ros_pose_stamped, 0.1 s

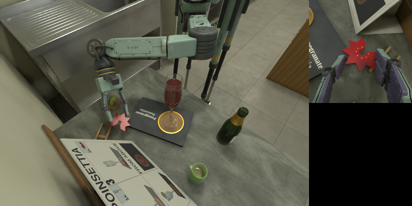R 839 21 924, 42 55 -72, 90 -35 25, 57. Base. Camera 1016 352 1434, -47 -38 -80, -59 80 -4
pose: {position: {x: 0.8394, y: 0.0208, z: 0.9242}, orientation: {x: -0.739, y: -0.561, z: -0.358, w: 0.101}}
gripper: {position: 0.0568}
base: {forward: 0.0000, left: 0.0000, turn_left: 0.000}

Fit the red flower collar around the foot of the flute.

pose: {position: {x: 0.8048, y: 0.0398, z: 0.9272}, orientation: {x: -0.748, y: -0.548, z: -0.358, w: 0.106}}
gripper: {position: 0.0472}
base: {forward: 0.0001, left: 0.0002, turn_left: 0.000}
